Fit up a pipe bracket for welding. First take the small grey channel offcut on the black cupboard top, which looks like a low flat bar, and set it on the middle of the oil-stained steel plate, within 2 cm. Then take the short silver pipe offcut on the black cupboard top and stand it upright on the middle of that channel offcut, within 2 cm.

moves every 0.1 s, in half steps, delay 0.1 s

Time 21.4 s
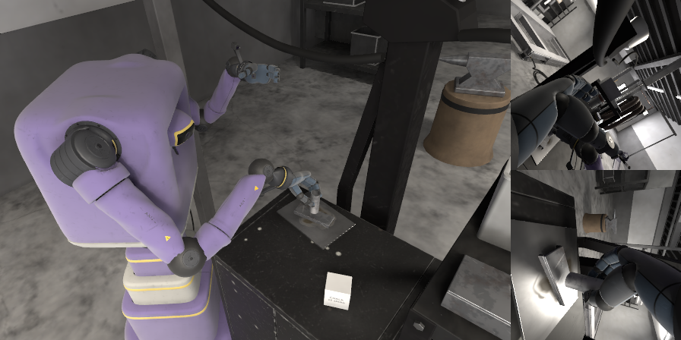C538 R532674438563569466548500588021t517520606i526557606m507557606e449659377 L496600492490486402401494511083t517511604i526408607m507408607e433666550

R497508499
R497508499
R497508499
R498508501
R497496499
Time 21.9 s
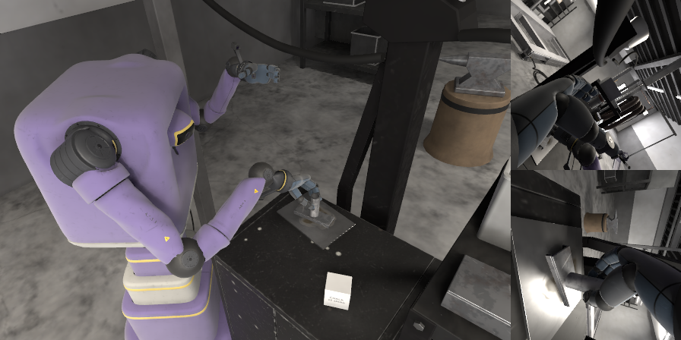C538 R532677438563569465548501588021t516520606i526556606m507557606e449659377 L496600492490486402401494511083t517511604i526408607m507408607e433666550

R497494499
hold
hold
hold
hold
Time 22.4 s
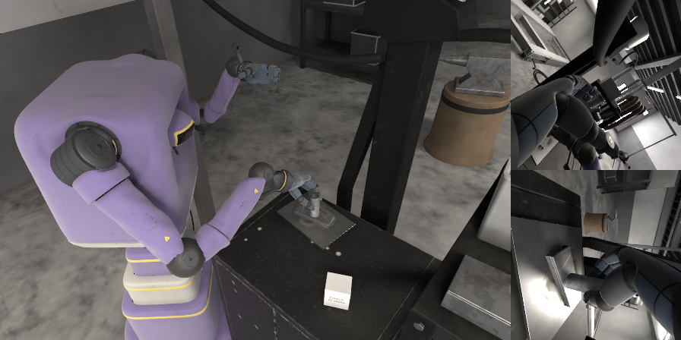C538 R532677438563569465548501588021t516520605i526556606m507556606e449659377 L496600492490485402401494511083t517511604i526408607m507408607e433666550

Rt501509498i500494498m500497499
Rt500503500i500498500m500499500
Rt500499500i500501500m500501500
Rt500497500i500503500m500503500
Rt500495500i500505500m500505500
Rt500484500i500518500m500516500
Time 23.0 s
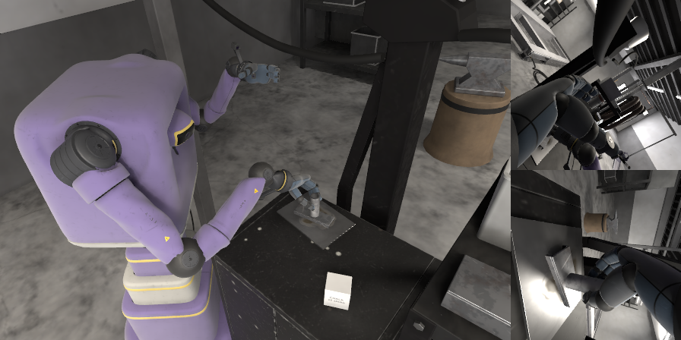C538 R532677438563569465548501588024t516518606i526558607m507558607e449659377 L496600492490485402401494511083t517511604i526408607m507408607e433666550

Rt500484500i500517500m500518500
Rt500490500m500514500
hold
Rt501500500
R497496499
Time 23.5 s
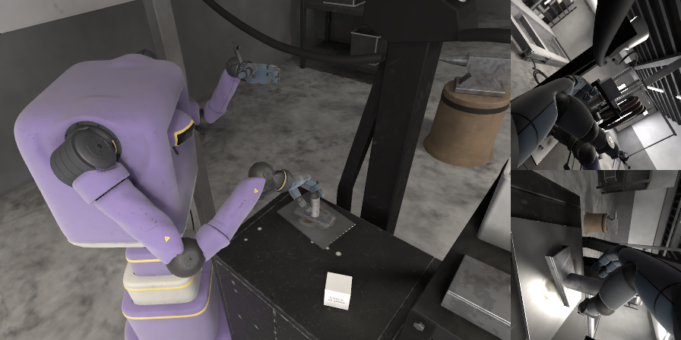C538 R532677438563569465548501588057t516503606i526576607m507576607e449659377 L496600492490485402401494511083t517511604i526408607m507408607e433666550

R490486503
R482472508
R474454515
R467438519
R465426520
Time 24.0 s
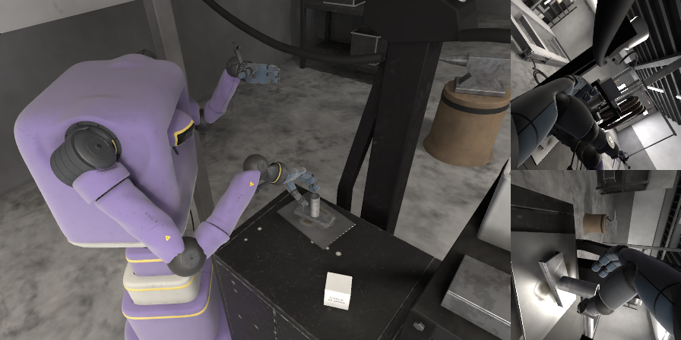C538 R528670440563569465548501588057t517503606i526576607m507576607e449659378 L496600492490485402401494511083t517511604i526408607m507408607e433666550

R469422518
R475428512
R480440509
R486452508
R489464504
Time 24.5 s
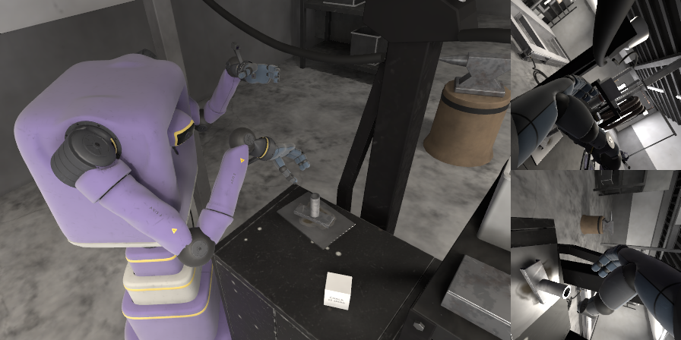C538 R521651444563569465548501588057t517503606i526576607m507576607e455655381 L496600492490485402401494511083t517511604i526408607m507408607e433666550

R494478501
hold
hold
hold
hold
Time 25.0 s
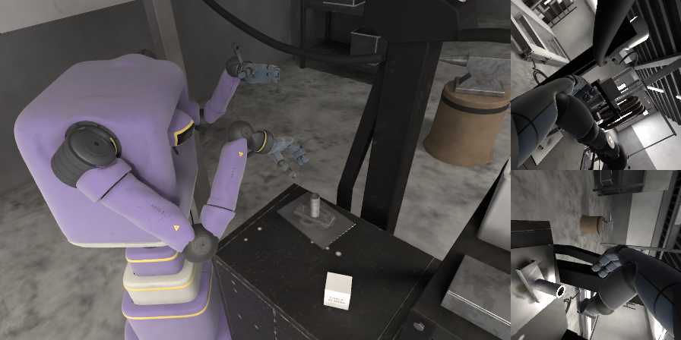C538 R521648445563569465548501588057t517503606i526576607m507576607e457654383 L496600492490485402401494511083t517511604i526408607m507408607e433666550

hold
R497498499
hold
hold
hold
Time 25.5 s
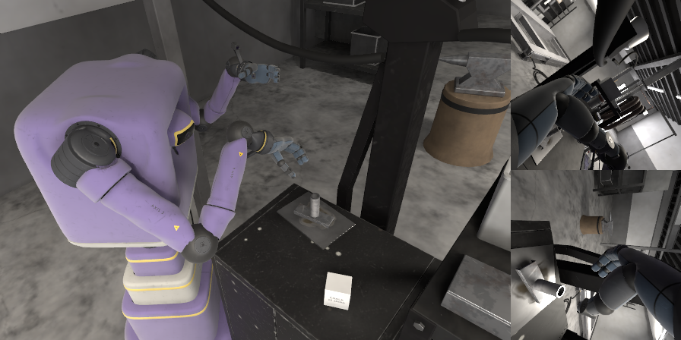C538 R521648445563569465548501588057t517503606i526576607m507576607e457654383 L496600492490485402401494511083t517511604i526408607m507408607e433666550

done
